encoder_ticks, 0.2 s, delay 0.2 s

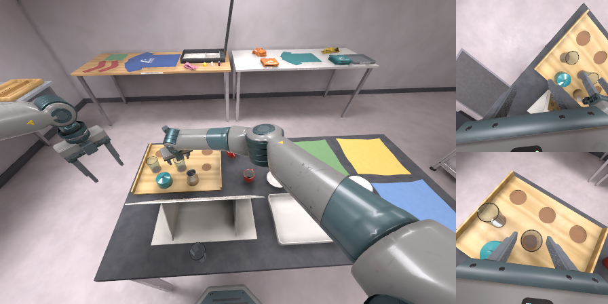R joints 76 -11 -101 57 -121 58 -125, 734 213 85, 42 20 -89, 43 -90 0, 78. L joints 103 66 -111 107 -88 78 -91, 567 424 227, 0 0 -100, 77 -64 0, 86. Torso joints 853. Base. Camera 155 -15 730, 69 -3 -72, -5 -100 -1
2910,1921,894,2697,669,2704,622,78,3214,2801,784,3261,1045,2938,1018,86,853,0,0,2048

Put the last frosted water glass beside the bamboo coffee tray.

2994,1984,940,2910,692,2853,749,78,3213,2801,783,3261,1044,2936,1018,86,855,0,0,2048
